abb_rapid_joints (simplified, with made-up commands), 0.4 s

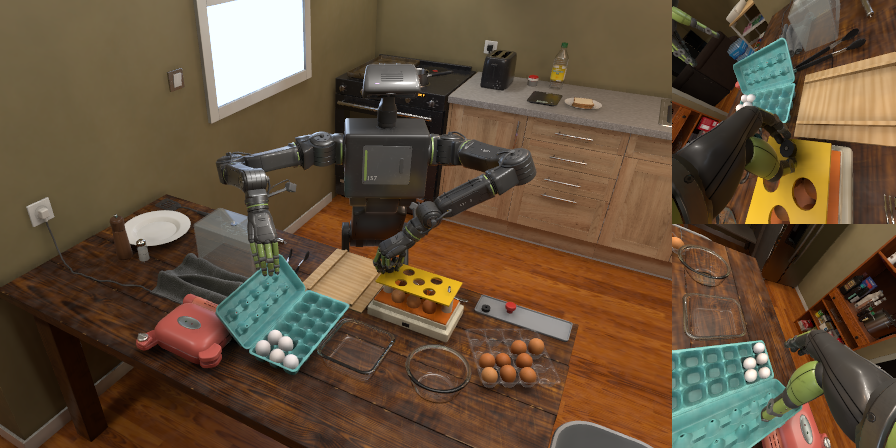R joints 78 69 -61 98 -98 71 -169, 523 -351 1055, 0 1 -100, 96 30 0, 96, tips 15 -12 123, 21 106 124, 4 106 125, -13 107 122, -28 104 102. L joints 106 30 -121 115 97 -27 -5, 380 0 923, -1 0 -100, -13 99 0, 30, tips 14 -24 124, 24 -69 125, 6 -69 125, -10 -41 65, -21 -39 59. Torso joints 422. Base. Camera 1745 -165 1910, -86 0 -52, -1 100 1
T_ROB_R: MoveAbsJ [78.0,69.2,-61.4,98.2,-98.2,70.9,-169.3], v10, fine, tool0;
T_ROB_R: g_MoveTo 96.0;
T_ROB_R: Set_thumb [14.9,-12.0,123.1];
T_ROB_R: Set_index [21.1,105.7,124.2];
T_ROB_R: Set_middle [4.0,106.3,125.3];
T_ROB_R: Set_ring [-12.5,106.7,121.6];
T_ROB_R: Set_little [-28.1,104.4,102.2];
T_ROB_L: MoveAbsJ [105.8,29.9,-120.8,114.7,97.0,-27.0,-4.9], v10, fine, tool0;
T_ROB_L: g_MoveTo 29.8;
T_ROB_L: Set_thumb [14.5,-24.3,124.2];
T_ROB_L: Set_index [23.6,-69.4,125.1];
T_ROB_L: Set_middle [6.0,-68.9,125.0];
T_ROB_L: Set_ring [-9.8,-40.9,65.2];
T_ROB_L: Set_little [-21.1,-38.6,58.9];
Set_torso [421.9];
Set_base [0.0,0.0,0.0];

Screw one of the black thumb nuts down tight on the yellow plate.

T_ROB_R: MoveAbsJ [78.1,69.1,-61.4,98.2,-98.2,71.0,-169.3], v10, fine, tool0;
T_ROB_L: MoveAbsJ [98.4,33.0,-112.0,123.2,59.6,-41.6,46.0], v100, fine, tool0;
T_ROB_L: g_MoveTo 29.7;
T_ROB_L: Set_thumb [15.4,-24.2,124.2];
T_ROB_L: Set_index [23.6,-68.8,125.1];
T_ROB_L: Set_middle [6.0,-68.7,124.9];
T_ROB_L: Set_ring [-9.8,-39.9,65.9];
T_ROB_L: Set_little [-20.7,-38.6,58.9];
Set_base [0.0,-0.2,0.0];
